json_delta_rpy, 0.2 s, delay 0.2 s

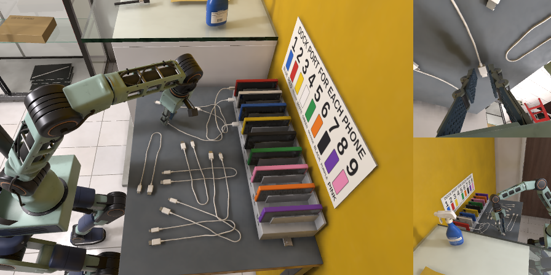R 458 211 37, -26 22 -94, -65 -76 0, 25. Base. Camera 503 -477 802, 9 61 -79, 99 -10 4

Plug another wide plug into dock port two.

{"arm": {"position": {"x": -0.3, "y": 0.5, "z": -2.3}}}
